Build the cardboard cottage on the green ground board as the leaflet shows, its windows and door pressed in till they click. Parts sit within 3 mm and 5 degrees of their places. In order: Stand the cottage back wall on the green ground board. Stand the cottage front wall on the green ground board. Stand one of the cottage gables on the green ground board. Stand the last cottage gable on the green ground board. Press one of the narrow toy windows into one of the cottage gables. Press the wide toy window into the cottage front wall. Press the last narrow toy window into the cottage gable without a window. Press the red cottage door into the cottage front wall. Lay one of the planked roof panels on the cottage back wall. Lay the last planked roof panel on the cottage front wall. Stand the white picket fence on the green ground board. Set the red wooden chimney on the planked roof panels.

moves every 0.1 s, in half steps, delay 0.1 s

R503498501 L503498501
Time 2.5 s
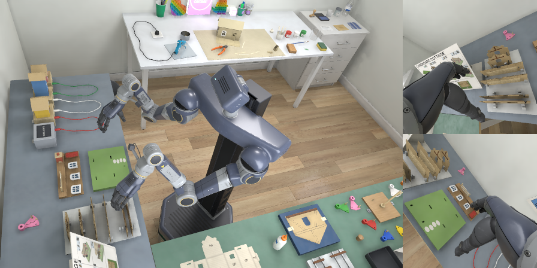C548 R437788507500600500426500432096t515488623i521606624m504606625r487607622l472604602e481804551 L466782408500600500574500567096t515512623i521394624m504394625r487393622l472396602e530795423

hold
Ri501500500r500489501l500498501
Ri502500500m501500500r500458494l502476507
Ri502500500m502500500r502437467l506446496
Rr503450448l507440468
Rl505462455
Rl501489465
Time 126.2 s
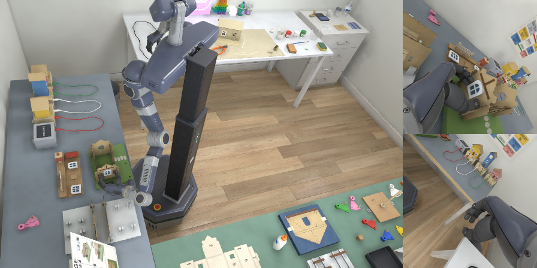C548 R469801694496600495418494443017t515531624i524563626m506563625r490540566l479540559e548747663 L436832463461516591590484541042t515482624i524425625m506425625r490459566l478461559e493789493

R504434454499526507500e559490466 L523450480t500499500
R504430450499530507500e561488461 L521442488e523490512
R503454464498520505500e540494473 L513462495e513496511
R499484487499508503500 Le492506507
L497498499t500501500i500499500m500499500e478510506
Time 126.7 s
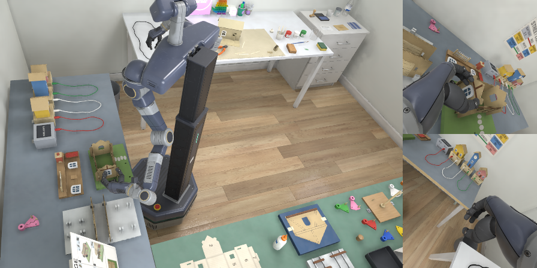C548 R469787684490599496409489460017t515531624i524563626m506563625r490540566l479540559e559745656 L441821459461516591589484542041t515481625i524425625m506425625r490459566l478461559e496788495

R498484488499510503500 L497486499497498495500t500509500i500491500m500491500e489506513
R501460461498524505500 L501464497490494490500i500490500m500490500e509500525
R503452452499526507500e540504461 L502462495487494489500t500507500i500493500e517498525
R502464460499520507500e518538462 L502476495491496492500t500503500
R498474469498516505500e475604459 L498488497494496494500
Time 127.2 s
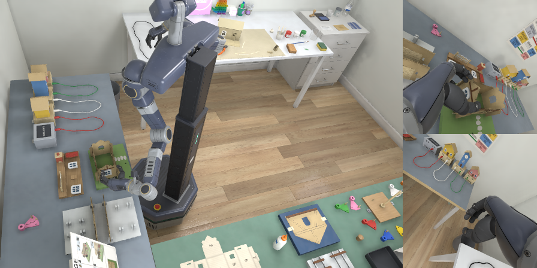C548 R469779677485599498404485475017t515531624i524563626m506563625r490540566l479540559e565747649 L441815459459525588587481546059t515490625i524416625m506416625r490459566l478461559e497789500

R498480476499516503500e456620458 L495492498494498494500
R500482475499518503500e459594461 L493492499492498493500
R501478461498524505500e454592450 L490484499485494486500
R502474446499532507500e437598437 L488476495479490480500
R502478443499536507500e427592429 L485474494476488477500
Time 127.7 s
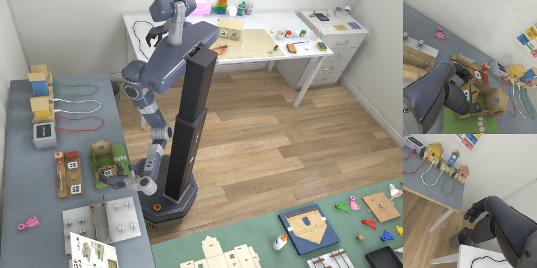C548 R469773668480598500402480494017t515531624i524563626m506563625r490540566l479540559e552776635 L439812458458538582582478552060t515490625i524416625m506415625r490459566l478461559e496790505

R501486444499534507500e425578428 L484476495475486475500
R500494452498530505500e432560433 L482478496476486474500
R500498463498522504500e443542445 L480480497477488476500
R501500481499512503500e469520469 L481482499477488476500
Re491506492 L480484497478488473500
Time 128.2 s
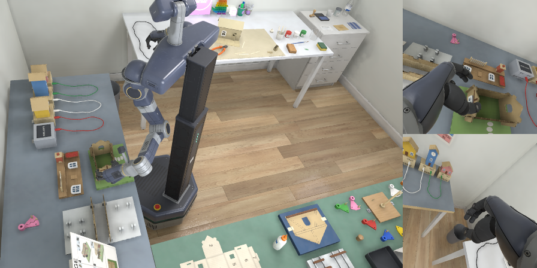C548 R469770656475597506406474521017t515531624i524563626m506563625r490540566l479540559e536791619 L435807457461565565570474567060t515490625i524416625m506415625r490459566l478461559e493791511

L480486497478486473500
L478488498478486473500
L477492497480486472500
L475496496480486472500
L475498496480486472500
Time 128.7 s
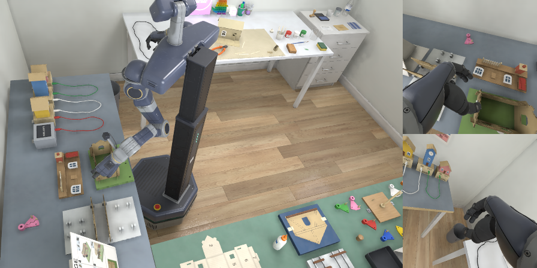C548 R469771656475597506406474521017t515531624i524563626m506563625r490540566l479540559e536791619 L429805455474585546553473581060t515490625i524416625m506415625r490459566l478461559e492791511

L475500496482486471500
L474502494482484473500
L474504494482484473500
L472508495482484471500
L470512492482482471500
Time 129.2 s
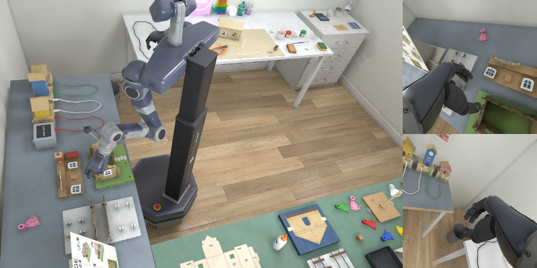C548 R469771656475597506406474521017t515531624i524563626m506563625r490540566l479540559e536791619 L423805454492596527534477591060t515490625i524416625m506415625r490459566l478461559e484794505

L472514491482482473500
L474518494485484474500e379510571
L472520495486482471500e374498585
L469522494488480470500e394486565
L469526490485480469500e420482541
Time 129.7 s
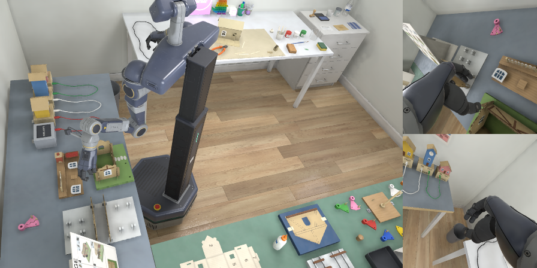C548 R468771656475597506406474521017t515531624i524563626m506563625r490540566l479540559e536791619 L415810452514598514513485598060t515490625i524416625m506415625r490459566l478461559e455795520

L468530488486480471500e432482527
L468532488488480470500
L466536489489478472500
L465540490489478472500
L465542490489478472500
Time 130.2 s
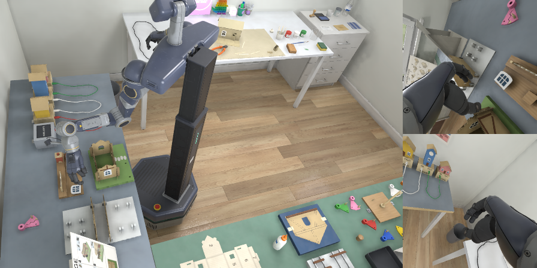C548 R468771656475597506406474521017t515531624i524563626m506563625r490540566l479540559e536791619 L406819450538592508490495599060t515490625i524416625m506415625r490459566l478461559e436789525

L469540490491478475500
L472538491493480479500
L475538493495484482500
L478540494496486484500
L484548495496490489500
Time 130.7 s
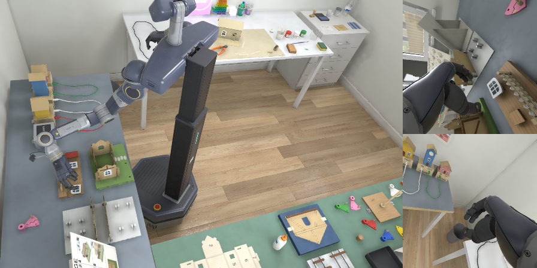C548 R468771656475597506406474521017t515531624i524563626m506563625r490540566l479540559e536791619 L399829447556583510472507596060t515490625i524416625m506415625r490459566l478461559e421782518

L489554497498492492500
L496538498
hold
hold
hold
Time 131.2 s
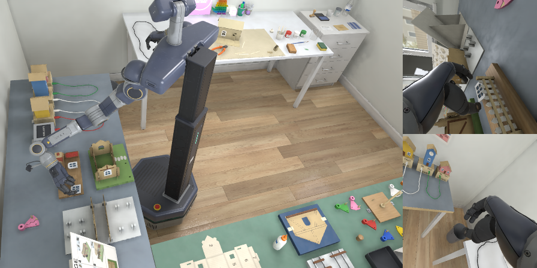C548 R468771656475597506406474521017t515531624i524563626m506563625r490540566l479540559e536791619 L396838447559580512468510594060t515490625i524416625m506415625r490459566l478461559e417780513

hold
hold
R502500499
R502502499 L503500501
hold
hold
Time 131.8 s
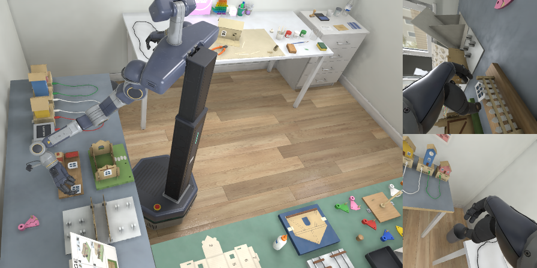C548 R468771656475597506406474521017t515531624i524563626m506563625r490540566l479540559e535791618 L397838447559580512468510594060t515490625i524416625m506415625r490459566l478461559e418780514

hold
L504506500498498504500
L508514498497498506500
L508520498497498506500
L504522500
L503514501501500502500
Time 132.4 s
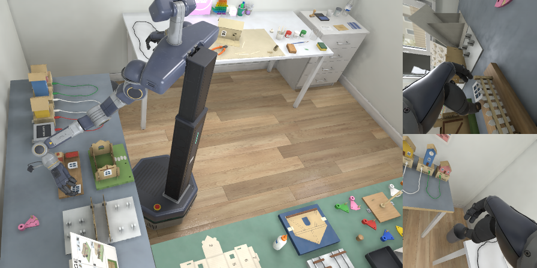C548 R468771656475597506406474521017t515531624i524563626m506563625r490540566l479540559e536791618 L397842447556582511466510594060t515490625i524416625m506415625r490459566l478461559e419781514

hold
hold
L501500497
L501502497
L501502497498502501500
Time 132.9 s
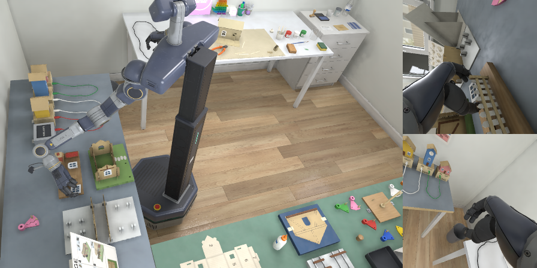C548 R468771656475597506406474521017t515531624i524563626m506563625r490540566l479540559e536791618 L397843447556582511466510594060t515490625i524416625m506415625r490459566l478461559e419781513

L502502499
hold
hold
Lt500495500i500504500m500504500
Li500505500m500505500
Lt500495500i500505500m500505500
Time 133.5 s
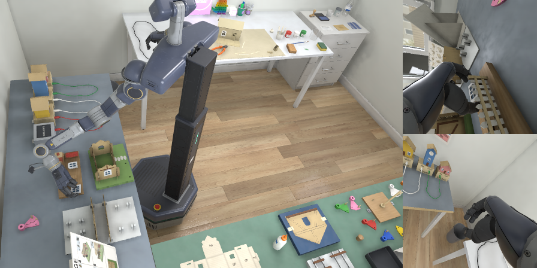C548 R468771656475597506406474521017t515531624i524563626m506563625r490540566l479540559e536791618 L397844446556582510467510594053t515487625i524419625m506419625r490459566l478461559e419781514

Lt500496500i500505500m500505500
Lt500496500i500505500m500505500
Lt500496500i500505500m500505500
Lt500496500i500502500m500505500
Lt500501500i500499500m500505500
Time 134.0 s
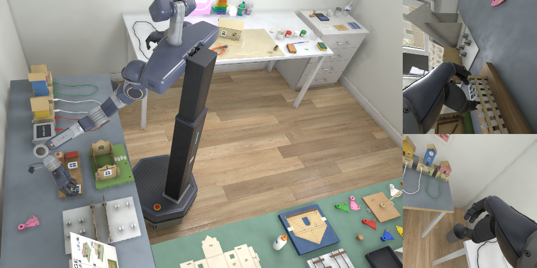C548 R468771656475597506406474521017t515531624i524563626m506563625r490540566l479540559e536791618 L397844446556582510467510594043t515483625i524424626m506426625r490459566l478461559e419781514

Lm500505500
Lm500505500
Li500501500m500505500
Lm500505500
Lm500505500
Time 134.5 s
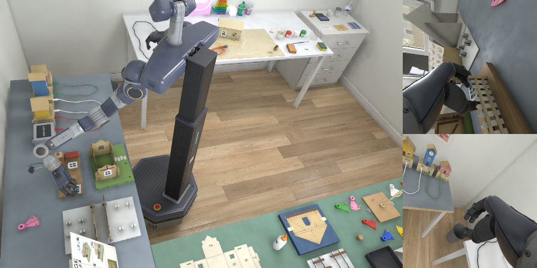C548 R468771656475597506406474521017t515531624i524563626m506563625r490540566l479540559e536791618 L397844446556582510467510594041t515485625i524424626m506434625r490459566l478461559e419781514

Lm500505500
Lm500505500
Lm500505500
Lm500505500
Lm500505500
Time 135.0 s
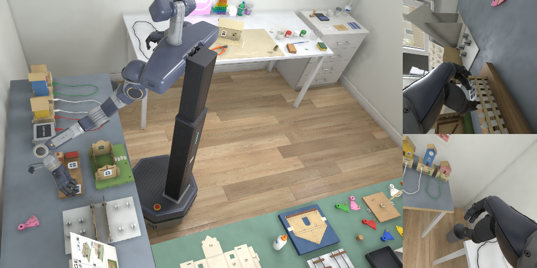C548 R468771656475597506406474521017t515531624i524563626m506563625r490540566l479540559e536791618 L397844446556582510467510594037t515485625i524424626m506442626r490459566l478461559e419781514

Lm500506500
Lm500506500
Lt500495500i500502500m500501499
Lt500493499i500503499m500501498r500500498l501500498
Lt500492499i500504499m500502498r500500497
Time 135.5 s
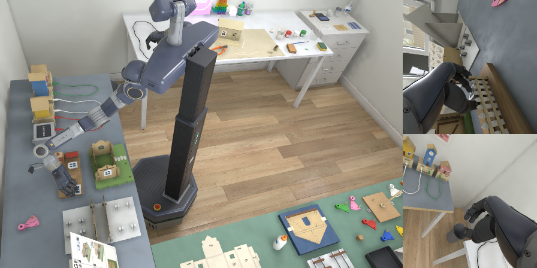C548 R468771656475597506406474521017t515531624i524563626m506563625r490540566l479540559e535791618 L397844446556582510467510594030t515481625i524426625m506446625r490459565l479461559e419781514

Lm500503499l500500497
Lr499500497
Ll500499498
Lr500499498
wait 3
Lm500500499
Lt500499500i500499501m500492501r500500502l500501501
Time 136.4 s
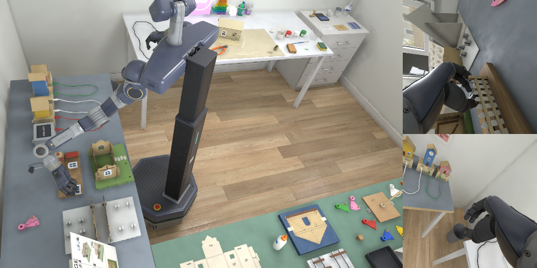C548 R468771656475597506406474521017t515531624i524563626m506563625r490540566l479540559e536791618 L397844446556582510467510594026t515478624i524428625m506446625r490459561l479460555e419781514

Lt500502500i500498500m500484500r500502503l500500502
L502500499t500503500i500498500m500481500r500502504l500500502
Li500498500m500487500l500500502
hold
Lr500499501l500500501
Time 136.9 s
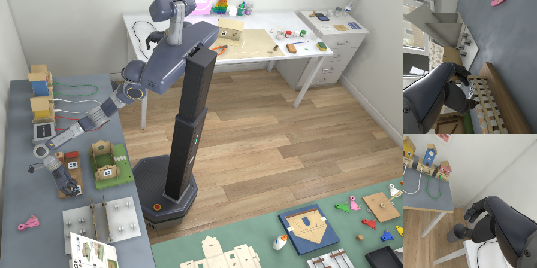C548 R468771656475597506406474521017t515531624i524563626m506563625r490540566l479540559e536791618 L397844446556582510467510594039t515480624i524426625m506426625r490461565l478460558e419781513

Ll500500501
Lt500504500i500497500m500497500
Ll501501501
hold
hold
Lt500503500i500497500m500497500
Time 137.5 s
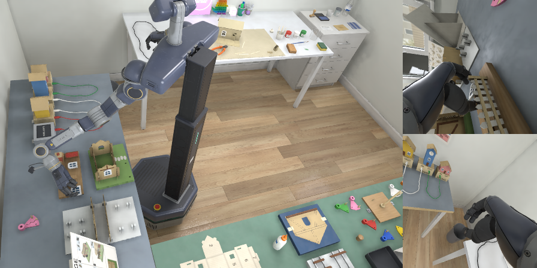C548 R468771656475597506406474521017t515531624i524563626m506563625r490540566l479540559e536791618 L397844446556582510467510594046t515484624i524423625m506423625r490460566l479461559e419781513

hold
hold
Lm500499500
Lt500504500i500496500m500496500
hold
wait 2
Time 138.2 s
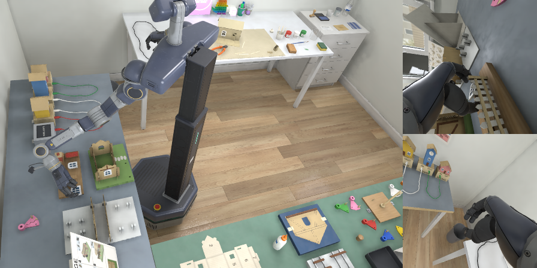C548 R468771656475597506406474521017t515531624i524563626m506563625r490540566l479540559e536791618 L397844446556582510467510594058t515490624i524417625m507417625r491460566l479461559e419781513

hold
hold
L502498499505500502500
L502498496511498503500
L503498494517498502500
L504500491523498503500t500498500i500501500
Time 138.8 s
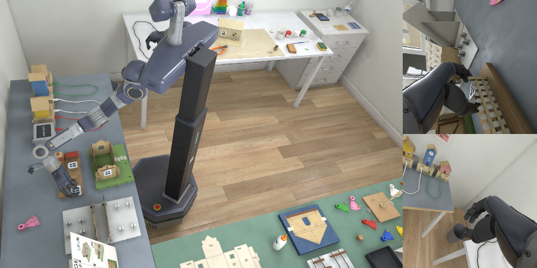C548 R468771656475597506406474521017t515531624i524563626m506563625r490540566l479540559e536791618 L397844446555582517466503594058t515490624i524416625m507416625r491460566l479461559e418780512

L504500491524496505500t500494500i500503500m500502499r500500499l500500499
L504498491524496505500t500498500i500502500m500502500r499500500l499500500
L505500493524498502500l500500501
L502502492523498503500r500500501l500500501
L503504494517498502500
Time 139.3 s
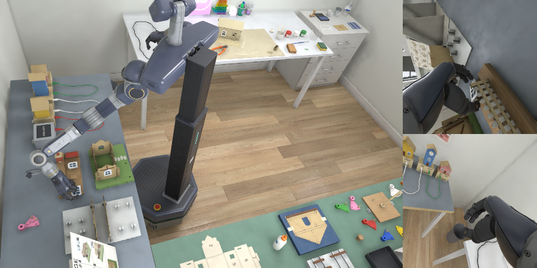C548 R468771656475597506406474521017t515531624i524563626m506563625r490540566l479540559e535791618 L398844444551578537464481591054t515487624i524419625m506418625r490460566l479461560e414777505

L504502495511498503500
L503500498505498502500
hold
hold
L500500500499498498500
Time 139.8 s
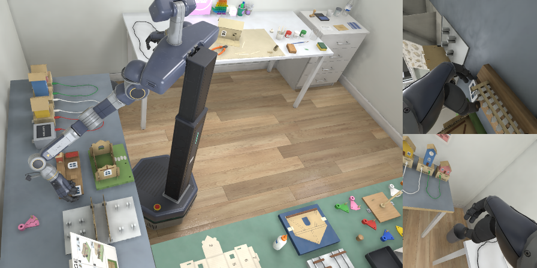C548 R468771656475597506406474521017t515531624i524563626m506563625r490540566l479540559e536791618 L398844444550576541463476590054t515487624i524419625m506418625r490460566l479461560e413776503

L500502500499496498500
hold
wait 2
Lt500495500i500505500m500505500
hold
Lt500495500i500505500m500505500
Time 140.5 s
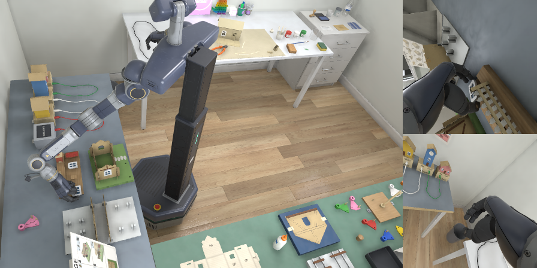C548 R468771656475597506406474521017t515531624i524563626m506563625r490540566l479540559e535791618 L398844444550576542461477589049t515485624i524421625m506421625r490460566l479461560e412775502

Lt500496500i500504500m500505500
Lt500501500i500499500m500505500
Li500499500m500505500
Lm500505500
Lm500505500
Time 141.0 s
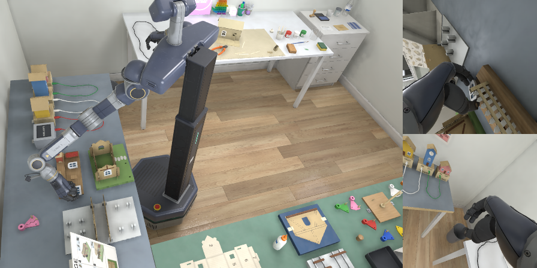C548 R468771656475597506406474521017t515531624i524563626m506563625r490540566l479540559e536791618 L398844444550576542461476589043t515484624i524423625m506429625r490460566l479461560e412775502

Lm500505500
Lm500505500
Lm500505500
Lm500506499
Lm500506499
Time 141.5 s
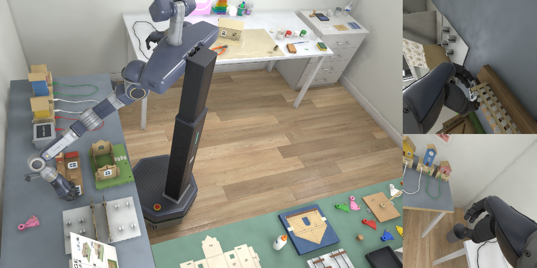C548 R468771656475597506406474521017t515531624i524563626m506563625r490540566l479540559e536791618 L398844444550576542461476589040t515485624i524423625m506436626r490460566l479461560e412775502

Lm500505500
Lm500504500
Lm500505500
Lm500505500
Lm500505500
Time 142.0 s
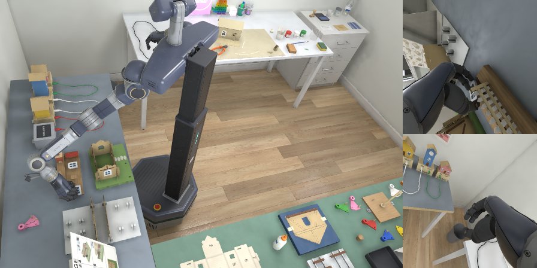C548 R468771656475597506406474521017t515531624i524563626m506563625r490540566l479540559e535791618 L398844444550576542461477589037t515485624i524423625m506442625r490460566l479461560e412775502

Lm500505500
Lm500506500
Lt501494500i500502500m500501499r500500499l500500499
Lr500500497l500500497
Lt500493500i500503500m500501499
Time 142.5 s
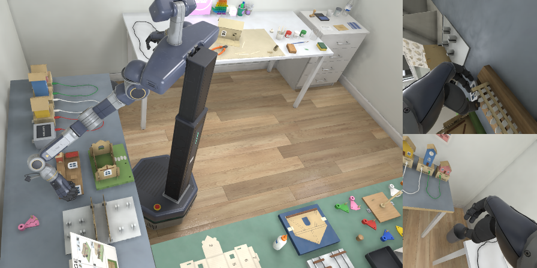C548 R468771656475597506406474521017t515531624i524563626m506563625r490540566l479540559e535791618 L398844444550576542461477589034t515484624i524424625m506447625r490460566l478461559e412775502

Lr500500497l501500497
R500498491 L502498499l501499498
R493498476e474510487 L503490501t501494499r500499498
R487500457e453518474 L503476501
R482500444e444520463 L502460499i500505500m500502500l500500499e492494518
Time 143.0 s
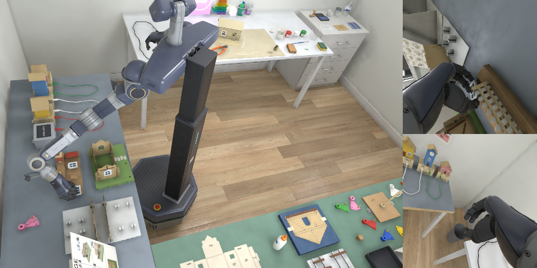C548 R467771653475597506406474521017t515531624i524563626m506563625r490540566l479540559e530793615 L398843444550576542461476589030t515481624i524423625m506448625r490459562l479460556e412775503

R480498440e445516455 L504448495499498503500e491492521
R486498451e460510463 L509444492497498506500
R495500475e483504482 L512458493497498506500t500495500m500502500
Re497500499 L508480498i500502499
L503498501t500496501i500505500m500500501r500501505l500501505
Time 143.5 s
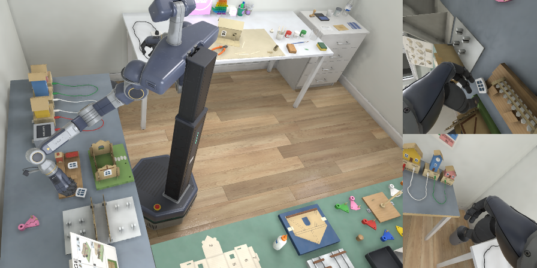C548 R463771641475597506406474521017t515531624i524563626m506563625r490540566l479540559e522796608 L399831443546578541461476589021t515476624i524428625m506451625r490459561l479460555e411775508

Lt500496500
L500502500t500495500i500504500m500499500
Lt500495500i500505500
Lt500495500i500505500
Lt500496500i500505500
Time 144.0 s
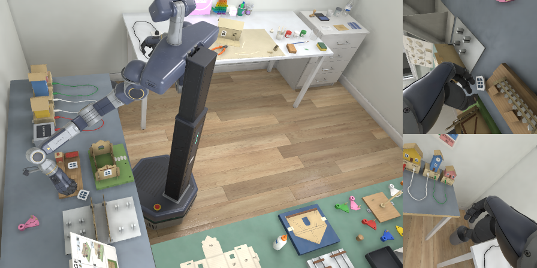C548 R463771641475597506406474521017t515531624i524563626m506563625r490540566l479540559e522796608 L399832443547578541461477589011t515469624i524436625m506450625r491460566l479461560e411775508

Lt500496500i500505500
Lt499496500i500505500
Lt499496500i500505500
Lt500496500i500505500
L503498501500502500500t500506500i500494500m500487500
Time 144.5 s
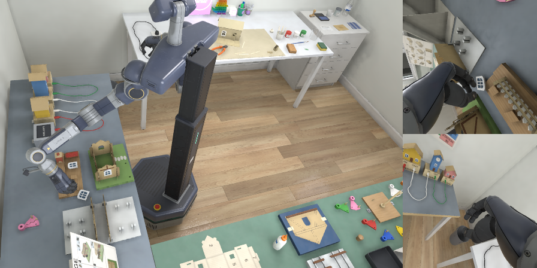C548 R463771641475597506406474521017t515531624i524563626m506563625r490540566l479540559e522796608 L399832443547578541461477589001t515463624i524443626m506450625r491460566l479461560e411775508

L504500500498506501500t500516500i500484500m500481500
L507504501496510500500t500523500i500477500m500473500
L508508502493516499500t500519500i500481500m500479500
L513512502492522498500t500512500
L515514503490526499500t500505500
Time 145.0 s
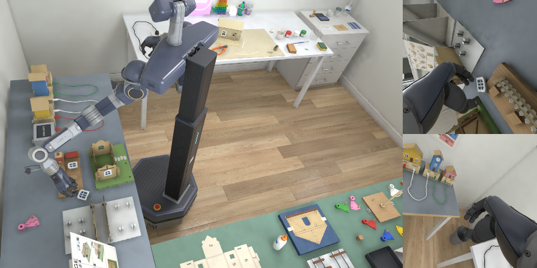C548 R463771641475597506406474521017t515531624i524563626m506563625r490540566l479540559e522796608 L400833443551579533470480593050t515485624i524421626m506421625r491460566l479461560e416779512

L518516504487530498500
L517516502487532498500
L517516502489530497500
L517516502489528497500
L515518503490526499500
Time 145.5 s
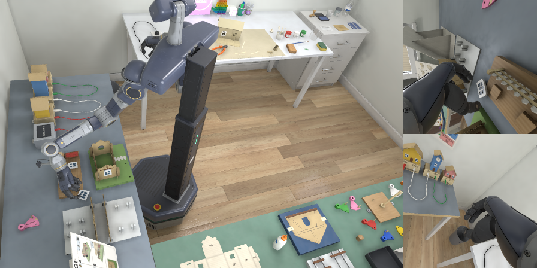C548 R463771641475597506406474521017t515531624i524563626m506563625r490540566l479540559e522796608 L405838442559580509496491600055t515488624i524418626m506418625r491460566l479461560e431788519

L512518500491520500500
L509520500496514500500
L504524500
L503522501500502500500
L503512501
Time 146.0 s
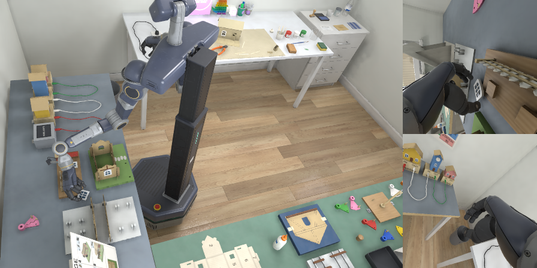C548 R463771641475597506406474521017t515531624i524563626m506563625r490540566l479540559e522796608 L407844442560580497510496599055t515488624i524418626m506418625r491460566l479461560e439791520

hold
hold
L501500497t500498500i500502500m500502500
L501502497t500495500l500500499
L501504497501498502500t500494500r500500498l500500498
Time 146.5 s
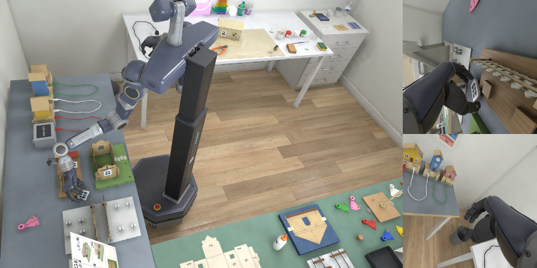C548 R463771641475597506406474521017t515531624i524563626m506563625r490540566l479540559e522796608 L407845442560580497511496599053t515487624i524419626m506419625r491460566l479461560e439791520

Lt500498500r499500500l501500500
L502502499t500502500m500501500
Lr500500501l500500501
hold
hold
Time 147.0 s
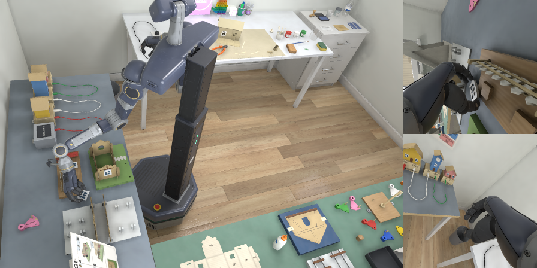C548 R463771641475597506406474521017t515531624i524563626m506563625r490540566l479540559e522796608 L407846442559581498510496599050t515486624i524420626m506421625r490460566l478461559e438791520

Lt500495500i500505500m500505500
hold
Lt500495500i500506500m500505500
Lt500501500i500501500m500505500
Lm500505500
Lm500505500
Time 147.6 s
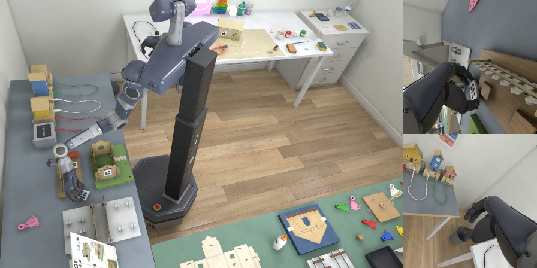C548 R463771641475597506406474521017t515531624i524563626m506563625r490540566l479540559e522796608 L407846442559581498510496599043t515483625i524424626m506428625r490460566l478461559e438791520

Lm500505500
Lm500505500
Lm500505500
Lm500505500
Lm500505500
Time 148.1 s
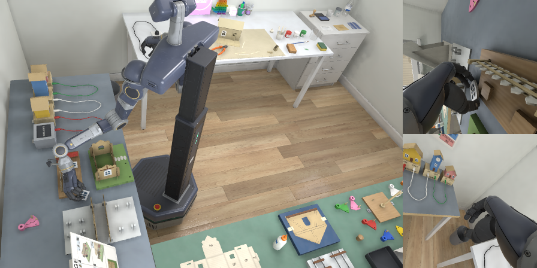C548 R463771641475597506406474521017t515531624i524563626m506563625r490540566l479540559e522796608 L407846442559581498510496599039t515484625i524424626m506436625r490460566l478461559e438791520

Lm500505500
Lm500505500
Lm500505500
Lm500505500
Lm500505500
